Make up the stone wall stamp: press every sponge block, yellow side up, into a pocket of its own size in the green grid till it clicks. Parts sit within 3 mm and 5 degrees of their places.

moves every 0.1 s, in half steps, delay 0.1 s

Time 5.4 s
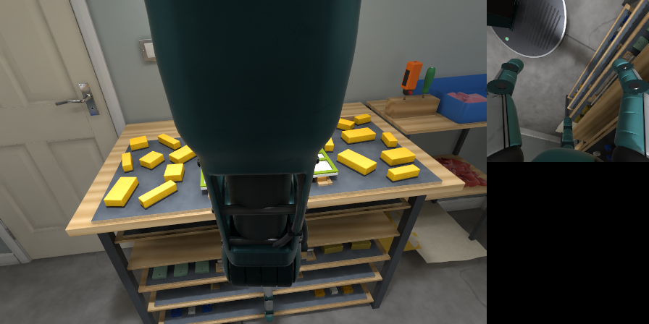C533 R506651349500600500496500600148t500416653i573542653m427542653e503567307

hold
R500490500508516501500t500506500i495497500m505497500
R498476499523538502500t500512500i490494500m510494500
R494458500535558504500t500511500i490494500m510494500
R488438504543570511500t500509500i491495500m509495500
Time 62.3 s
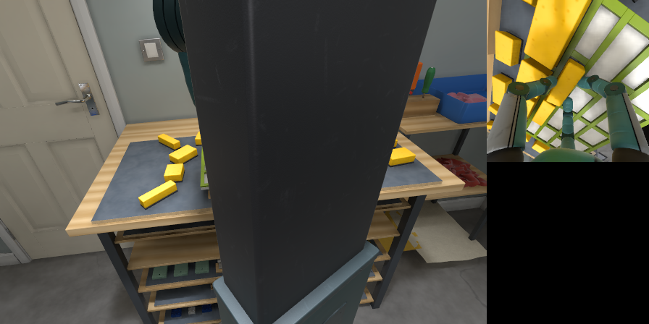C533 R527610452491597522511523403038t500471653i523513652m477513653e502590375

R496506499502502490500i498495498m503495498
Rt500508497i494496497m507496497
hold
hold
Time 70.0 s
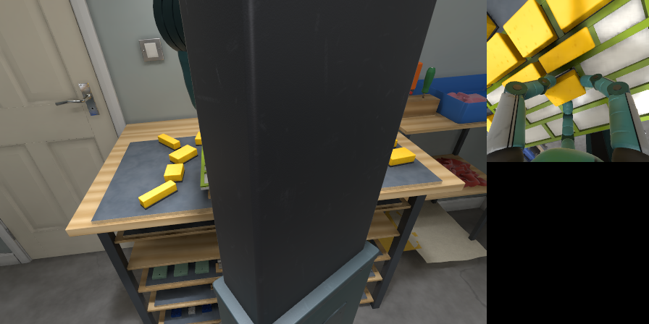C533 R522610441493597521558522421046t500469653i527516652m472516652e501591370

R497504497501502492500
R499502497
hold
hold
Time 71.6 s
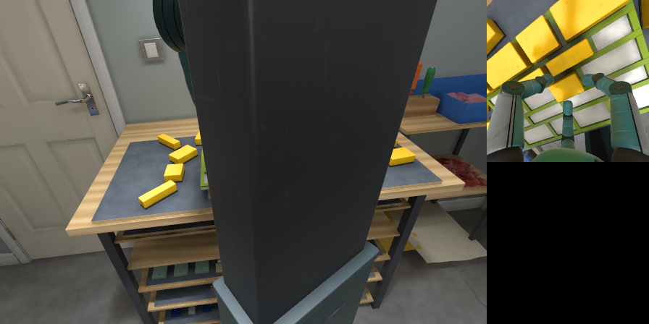C533 R523605447497598522558520421053t500465652i530517653m470518652e503589376

R506512532
R502518511
R500512500i501500500
hold
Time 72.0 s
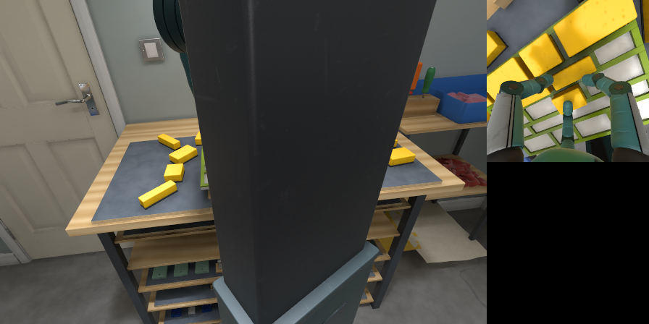C533 R523606451497598522558520421052t500465652i530517653m471517651e504589378

R502508501m498501502
Rm497502502
R497504503t500497500i503501499m494503502
R476490508499494497500t500491500i507504500m488507502
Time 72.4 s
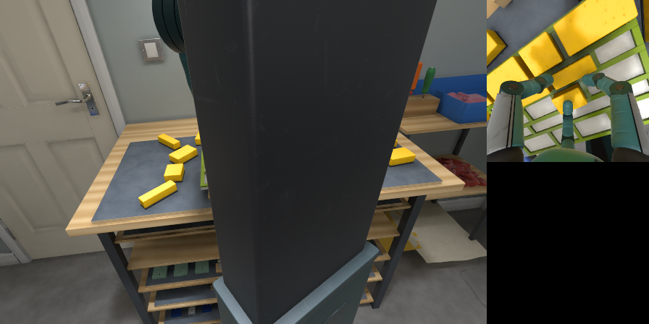C533 R523606451497598522558519421054t500464652i531518653m471517651e504589378

R448474515499486497500t500491500i508505500m485509502
R412476526498478495500m490506500
R387490531496470492500m498501499
R375498533494468494500m502499499
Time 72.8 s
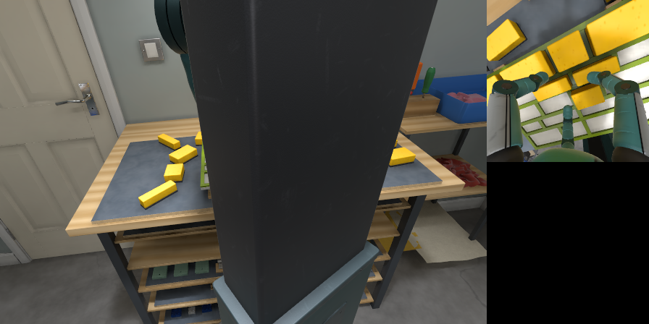C533 R506603455498598519570515430075t500455652i539522653m458524653e500588383

R374498535494468494500m503498500
R374500535493470495500
R374500535492472497500
R375500533492472497500
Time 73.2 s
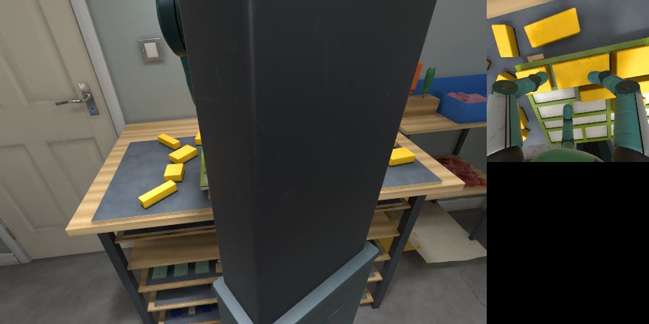C533 R479603463498599513584508447073t500455652i539523653m461523653e491585392

R375498533492472497500
R375500533492476497500
R374502535492478497500
R374506535492478499500
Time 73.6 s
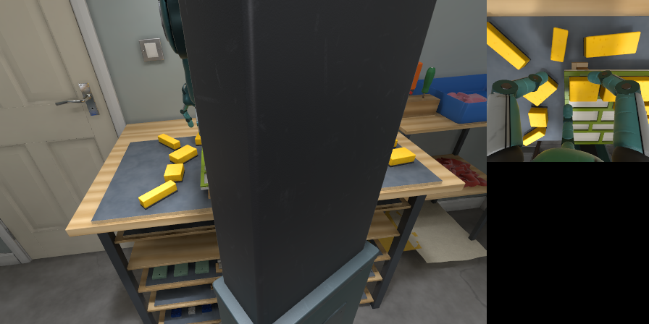C533 R452603470500600506593502463073t500455652i539523653m461523653e479578403

R377510534494478500500
R384518532496482501500
R396524528496484501500
R426528522497488501500
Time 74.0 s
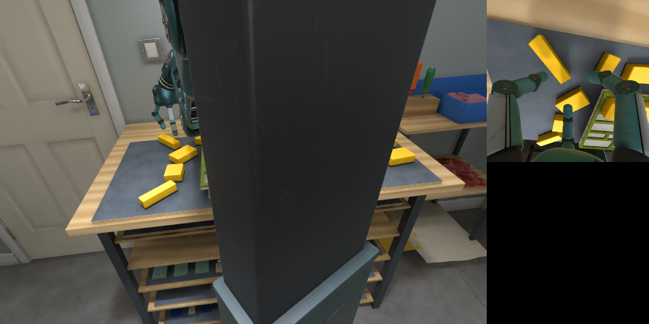C533 R427607476501600500597499477073t500455652i539523653m461522653e466567412

R457528514499494502500
R483518507
hold
R502500501
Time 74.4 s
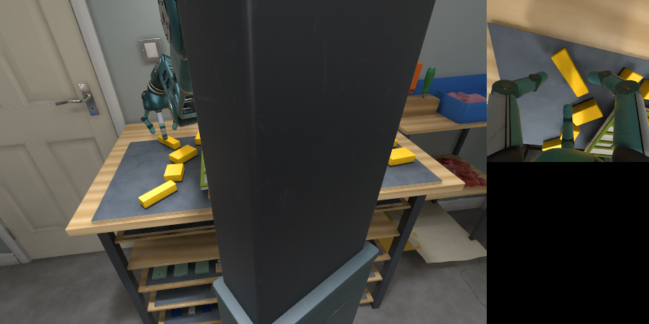C533 R421611478501600500598499480073t500455652i539523653m461522653e463564414

hold
hold
R499526504t500502500i498499500m503498500
R498550506t500508500i493496500m507496500
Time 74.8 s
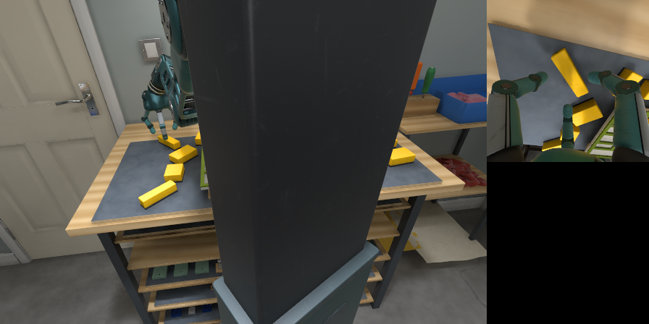C533 R421613478500600500598500480072t500455652i539522653m462522653e463564414

R499546502t500512500i490494500m511494500
R500526500t500512500i489494500m511494500
R500512500t500512500i489494500m511494500
Rt500512500i489494500m511494500
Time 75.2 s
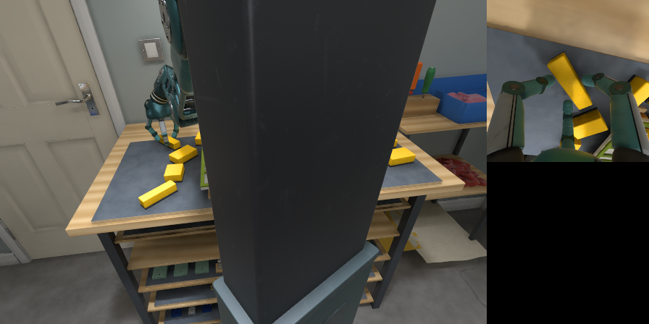C533 R420620478500600500598500480044t500470652i527516653m474515653e463564414

R500500500t500512500i489494500m511494500
Rt500501499i497498498m503498498
Rt500503497i492496496m506497496
R501498498i491495495m506496496
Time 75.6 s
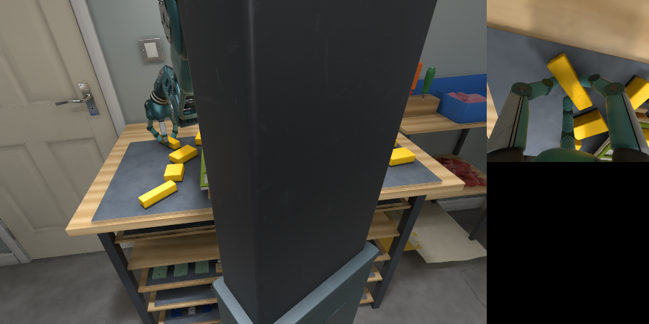C533 R420620478500600500598500480038t500474652i526515653m478513653e463564414

R502470494t500504498
R507438486
R519418466
R531418443
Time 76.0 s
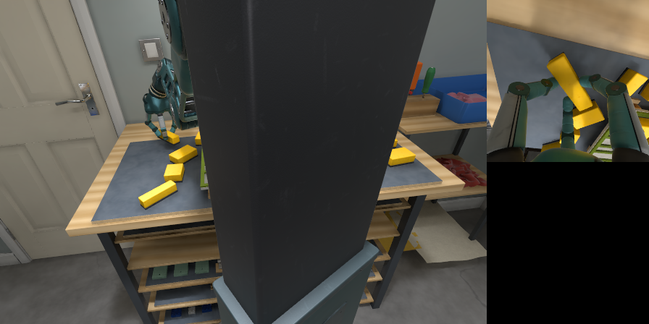C533 R422608475500600501598500480037t500475652i526515653m479512652e464567412

R544442420
R552468408
R552488408
R548496415
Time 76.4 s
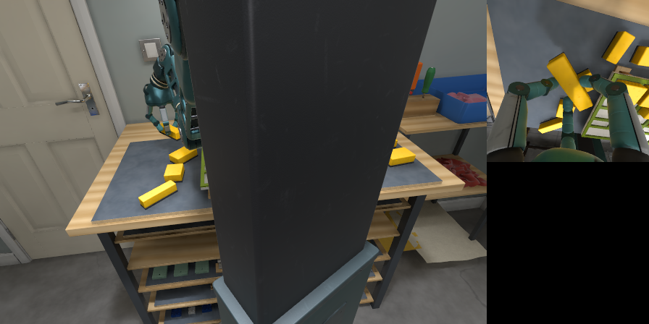C533 R433600457500600501598501480037t500475652i526515653m479512652e470578401

R536500436
R524502458
R512502479
hold
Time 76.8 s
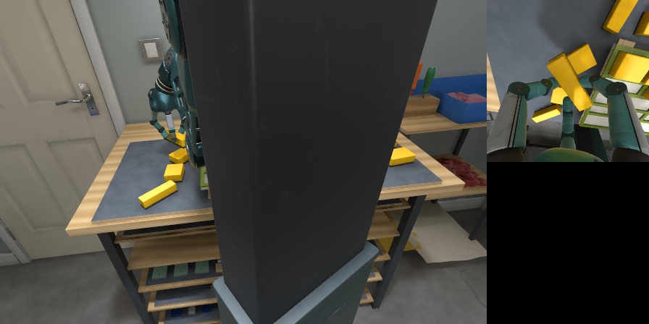C533 R438600447500600501598500480037t500475652i526515653m479512652e474582394

hold
hold
B500500501
B500500505
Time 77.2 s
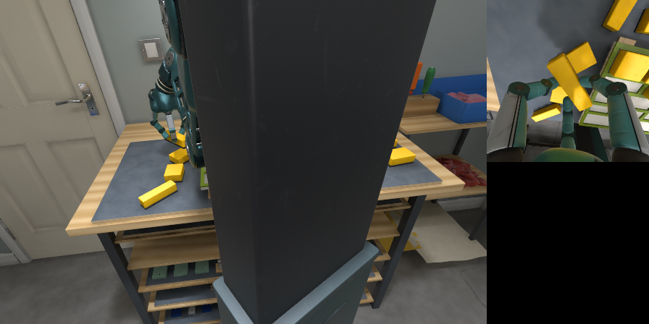C533 R438600447500600500598500480037t500475652i526515653m479512652e474582394

B500500512
B500500522
R498500499 B500500531
B500500540
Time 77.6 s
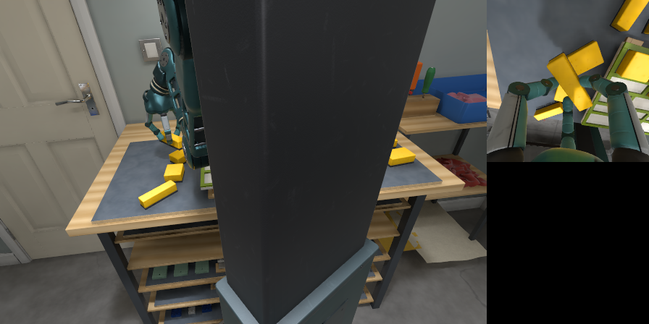C533 R432600443500600500599500486037t500475652i526515653m479512652e470582393

B500500547
R499500497 B500500555
B500500561
R498500499 B500500567
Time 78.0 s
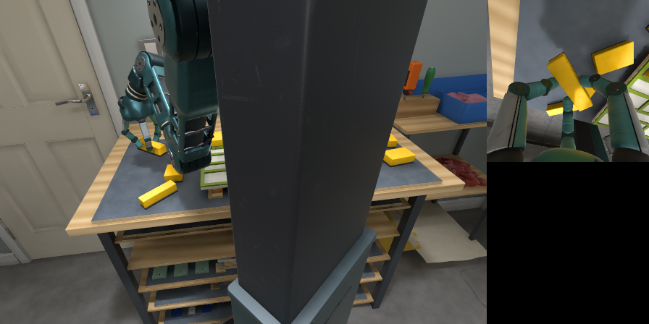C533 R416600431500600500600500502037t500475652i526515653m479512652e462582387

B500500572
B500500576
B500500580
R501498498 B500500582
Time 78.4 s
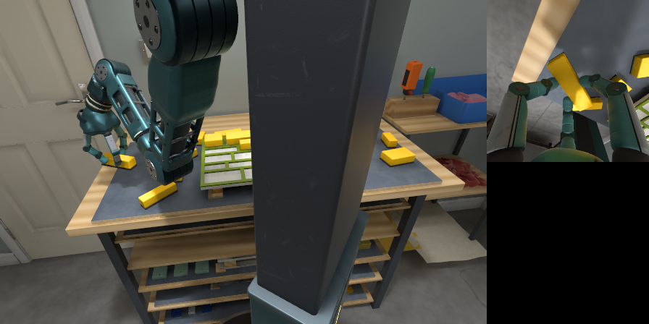C533 R397600410500600500597500524037t500475652i526515653m479512652e452582377

B500500583
B500500583
R500500500 B500500583
B500500581
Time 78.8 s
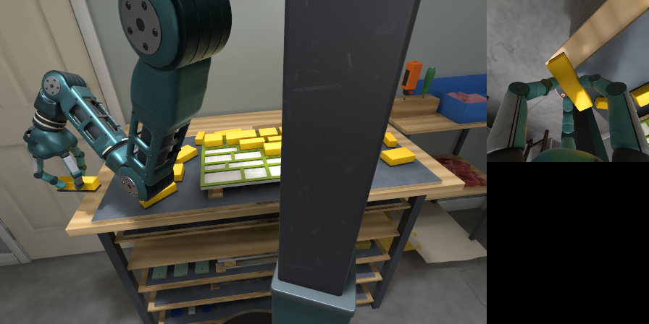C533 R383600382500600500588500547037t500475652i526515653m479512652e444582364

B500500578
B500500573
B500500569
B500500563
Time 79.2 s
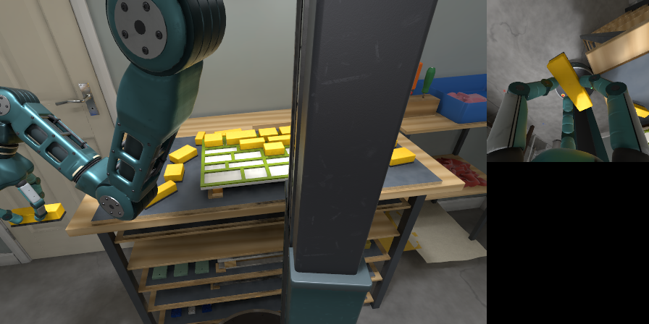C533 R376600355500600500576500565037t500475652i526515653m479512652e439582351

B500500556
B500500550
B500500542
R499500502 B500500533
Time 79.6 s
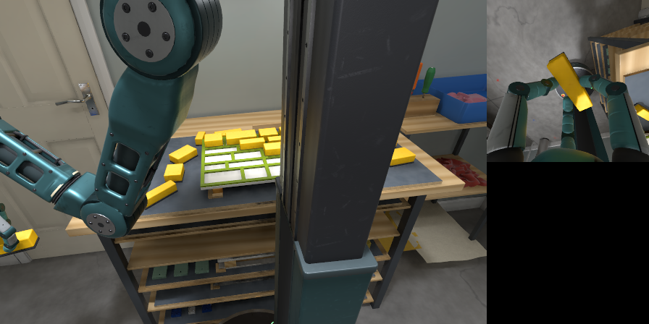C533 R375600336500600500565500576037t500475652i526515653m479512652e438582342

B500500525
R501500503 B500500516
R501500503
B494500501
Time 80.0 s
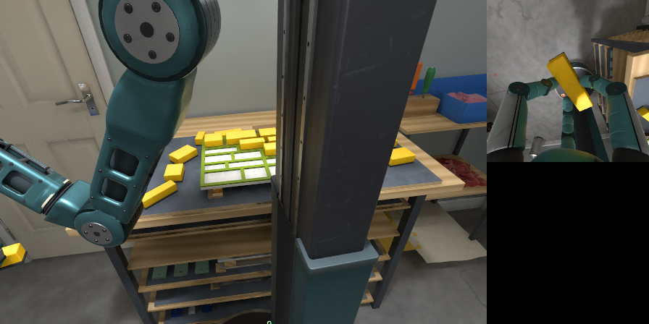C533 R375600330500600500561500579037t500475652i526515653m479512652e438582339

B483500500
B469500500
B458500499
B448500499
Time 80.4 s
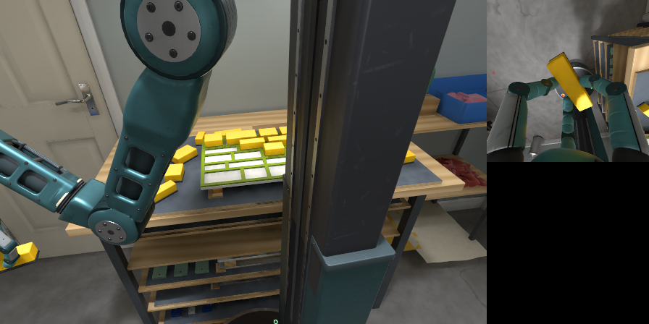C533 R386600332501600500561499579037t500475652i526515653m479512652e449582341

B441500500
B437500500
B437500500
B439500500
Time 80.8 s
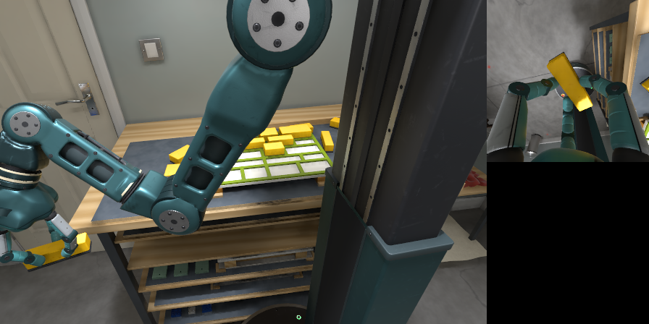C533 R412600336500600500561500579037t500475652i526515653m479512652e475582345

B445500500
B453500500
B463500500
B475500500
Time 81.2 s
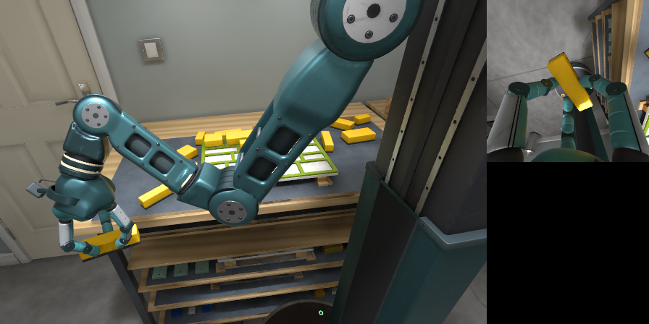C533 R434599340500600500561500579037t500475652i526515653m479512652e496582349

B488500500
B497500498
B501500492
B501500485
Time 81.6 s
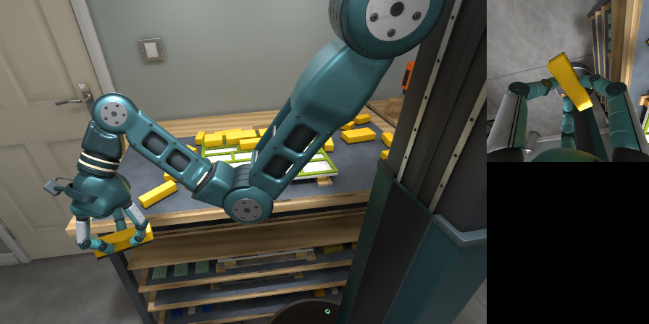C533 R436600341500600500562500579037t500475652i526515653m479512652e499582350

B500500478
R503498503 B500500471
B500500464
R499500502500502500500 B500500458
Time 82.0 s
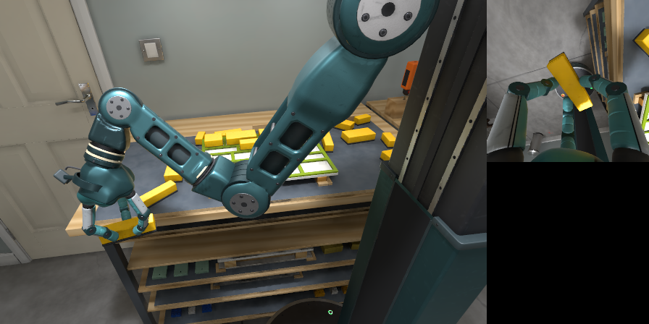C533 R436600352500600500568500574037t500475652i526515653m479512652e499582355

B500500453
B500500448
B500500443
B500500437
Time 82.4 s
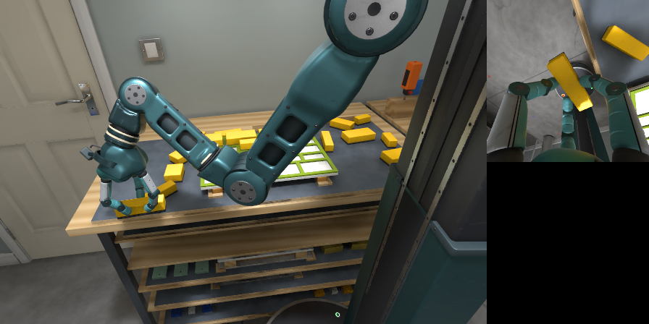C533 R437600371500600500579500562037t500475652i526515653m479512652e501582364

B500500432
R501500503 B500500429
B500500426
B500500422
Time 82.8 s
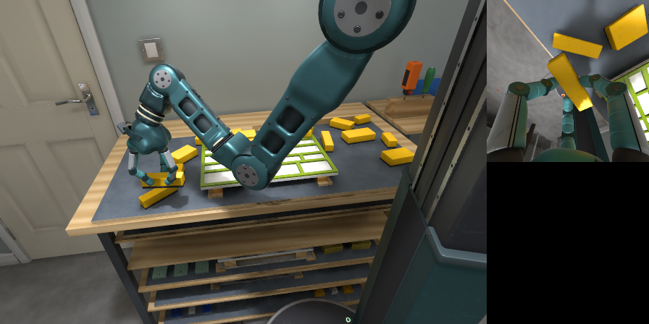C533 R445600396500600500590500544037t500475652i526515653m479512652e505582376

B500500419
B500500417
B500500415
B500500415
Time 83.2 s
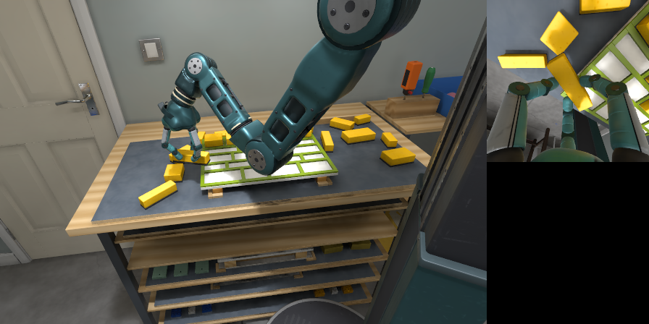C533 R461600423500600500598500520037t500475652i526515653m479512652e514582389

B500500414
B500500414
B500500415
B500500416
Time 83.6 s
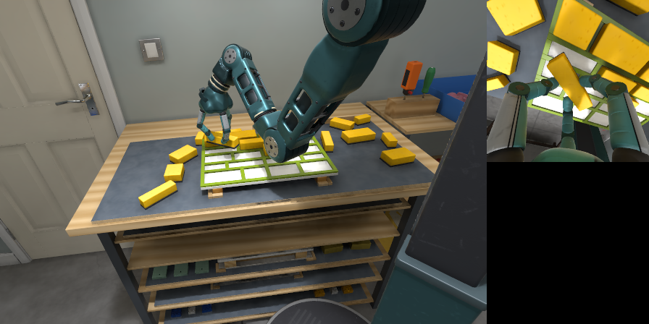C533 R483600446500600500600500495037t500475652i526515653m479512652e526582399

B500500418
B500500420
B500500423
B500500425
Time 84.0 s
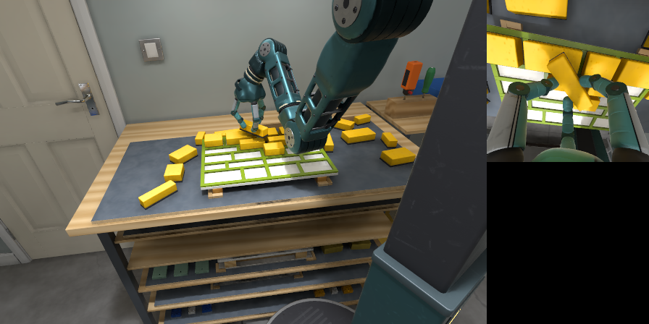C533 R509600462500600500596500471037t500475652i526515653m479512652e539582406

B500500430
B500500434
B500500439
R498500499 B500500444
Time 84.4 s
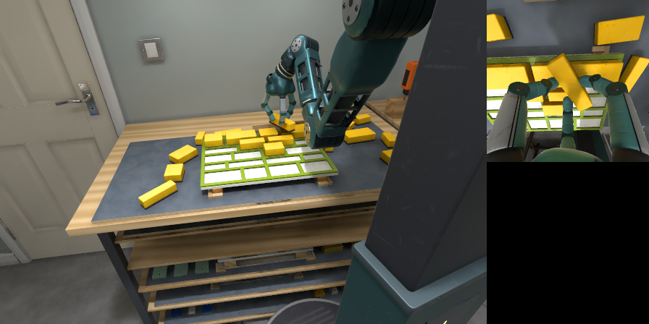C533 R533600470500600500588500452037t500475652i526515653m479512652e551582409

B500500449
B500500455
B500500461
B500500467
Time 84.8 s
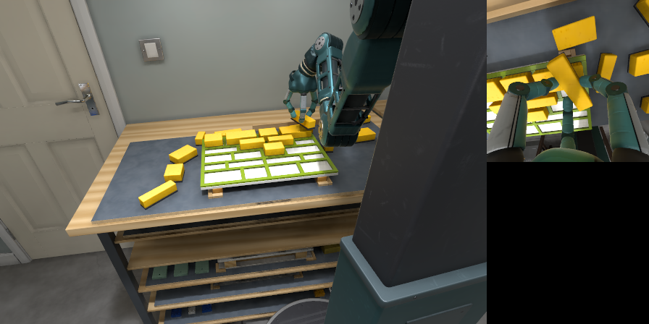C533 R550600472500600500581500441037t500475652i526515653m479512652e560582410

B500500473
R498500499 B500500480
B500500487
R497500501 B500500494
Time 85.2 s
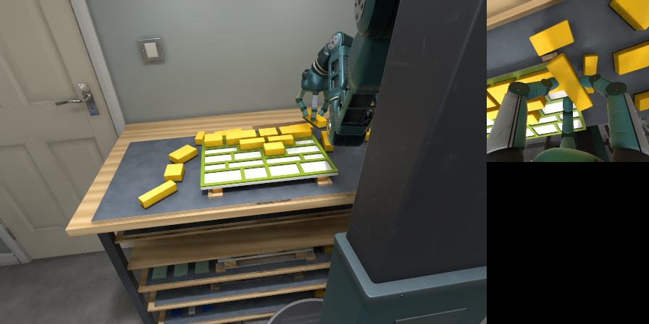C533 R557600473500600500577500436037t500475652i526515653m479512652e564582410

hold
R498498499
hold
R500500500
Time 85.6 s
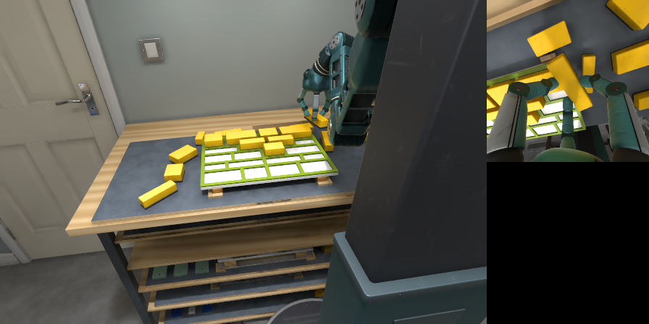C533 R557600473500600500576500435037t500475652i526515653m479512652e564582410

hold
hold
R467488490503486499500
R432476477506472500500
R402478466515458499500
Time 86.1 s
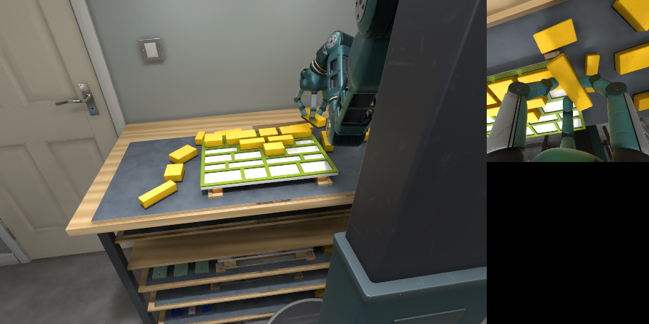C533 R551597471500600502583501444037t500475652i526515653m479512652e561583409

R385486460520448499500
R376490459520442499500
R378494460520440499500
R378498460518440496500
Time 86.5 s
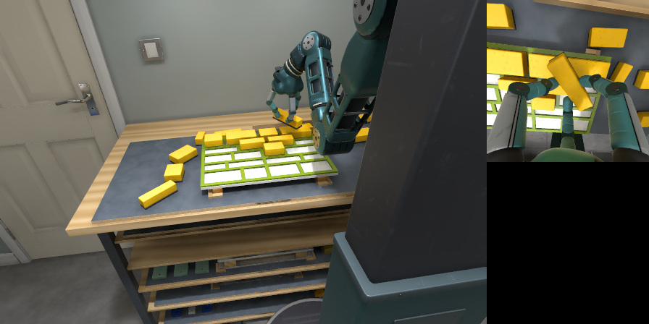C533 R525595463498598517598505482037t500475652i526515653m479512652e552585403

R378500460518440496500
R378500460517440493500
R378500460515440493500
R379500463512444491500
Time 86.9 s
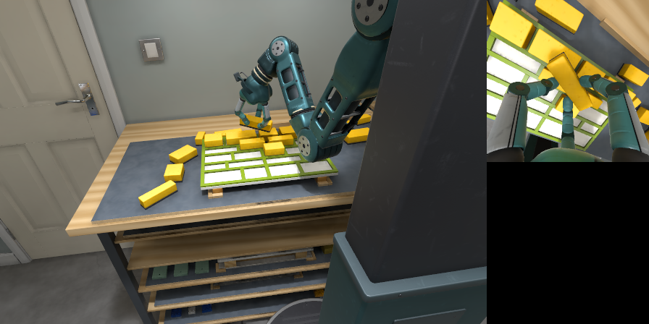C533 R499595454493596528596499526037t500475652i526515653m479512652e541585400

R379504463509450488500
R395526468501460485500
R413548475493470483500
R448554485487482483500
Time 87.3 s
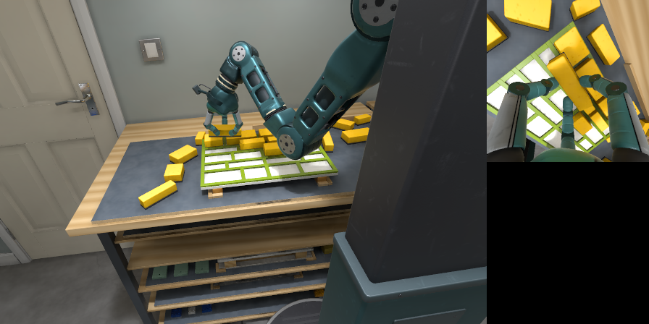C533 R476600447496596528583488555037t500475652i526515653m479512652e529581401

R479546494486494486500
R496526501490500492500
R502508501
hold
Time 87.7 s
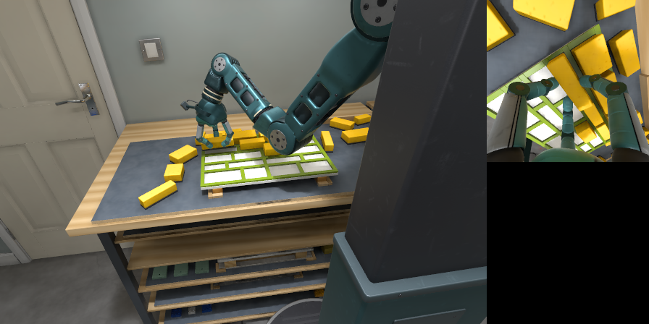C533 R473607446502598521580486558037t500475652i526515653m479512652e526580402

hold
hold
R508502501504500501500
R514506503506502502500
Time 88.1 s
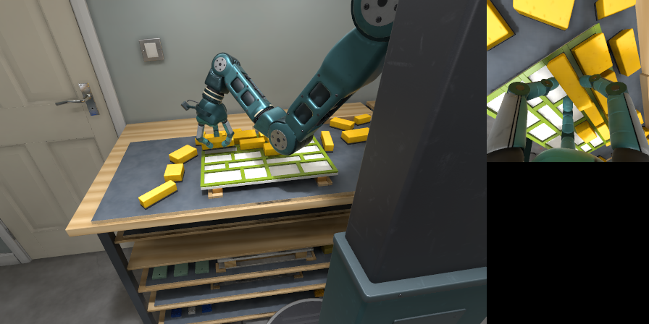C533 R474607446502598522580486558037t500475652i526515653m479512652e527580401

R512510502
R504514499
R501516498
R498512499
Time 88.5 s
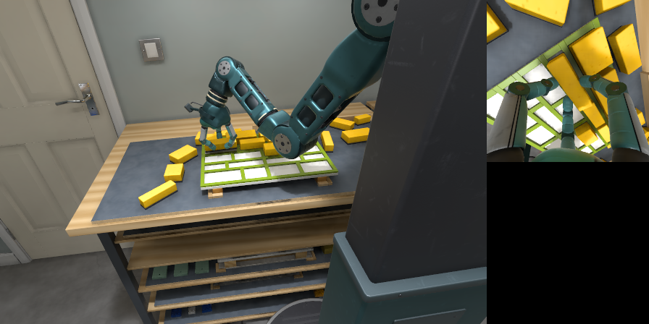C533 R476610446501597523581485557037t500475652i526515653m479512652e529582400

R496504499
R496502494
R499504496501498504500
R503506499500498506500
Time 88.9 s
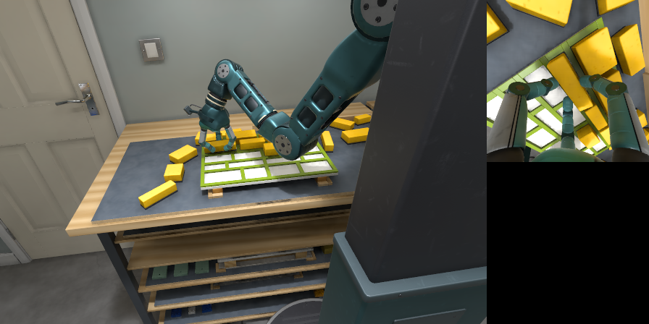C533 R475611446500597524581486557036t500475651i526515653m479512652e529582399

R503504499500500506500
R501502498499500502500
R501502498
hold
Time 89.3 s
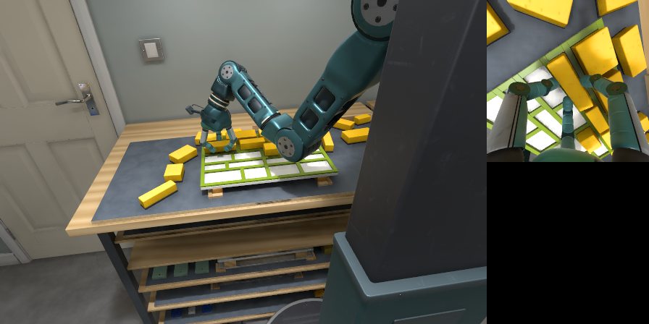C533 R475611446498597524581488557036t500476651i527515653m480512652e530583399

Rm504498498
Rt500499500i493496498m501499499
R503502499t500495501i498499499m496502500
R503502499499500502500t500492501i501501500m492504501
Rt500493501i502501500m492505501
R501502498500500500500
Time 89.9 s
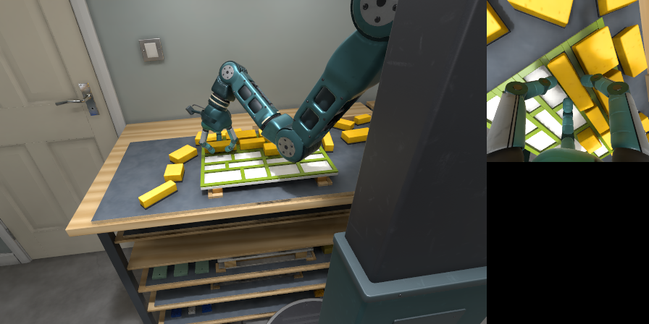C533 R475611446497597523581489557047t500468652i529517653m474515652e531583398

R500496500i500500499m498501500
R500478500i499499499
R499460504i498499499
R498466512
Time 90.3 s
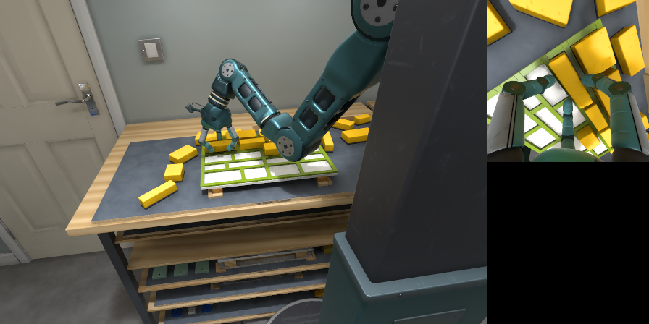C533 R475607446497597523581489557049t500467652i529517652m471516652e529582400

R497482525
R497498537
R496504541
R497512526
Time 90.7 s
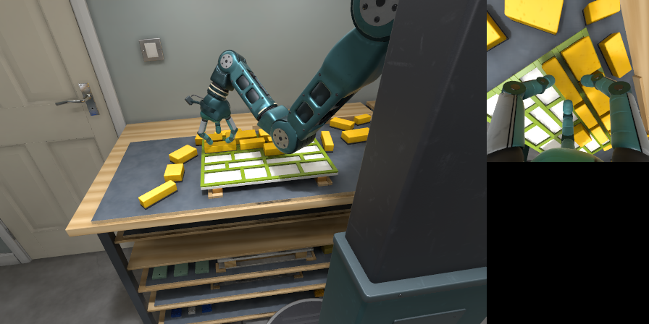C533 R475605453497597523581489557049t500467652i529517652m472516652e527579405

R498516510
R500512500
hold
hold
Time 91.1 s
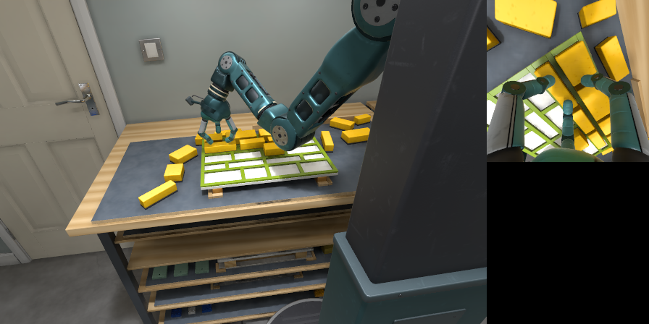C533 R474607454497597524581489557049t500467652i529517652m472516652e528579405

R510484502519496513500t500493500i505503500m494504501
R520460503540488531500t500485500i510506500m487508501
R538448507558480540500t500483500i514508500m485509500
R555454513570474536500t500486500i513508500m487507500
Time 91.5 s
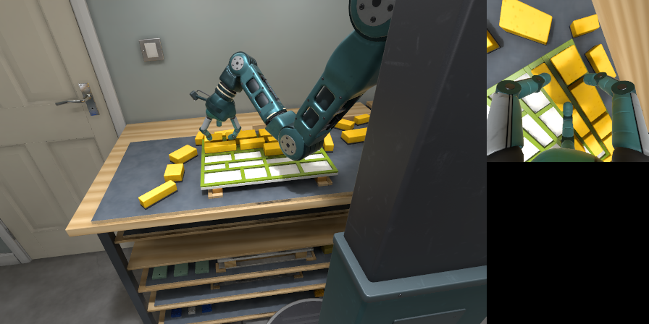C533 R478600456477586545578489561073t500454652i537522652m461523653e537586396

R573468528575466516500t500493500
R583482547577462492500m497502500
R581494565569462463500
R574500578559464443500
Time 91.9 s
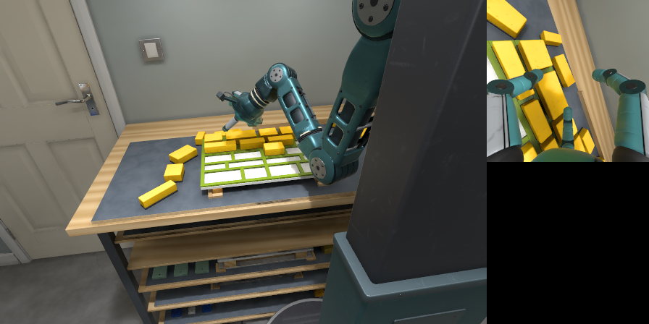C533 R494594466461554574559453566089t500447652i546526652m454526653e550591385

R571502585547466430500
R573502586537470422500
R576498585532470418500
R576498579526470418500
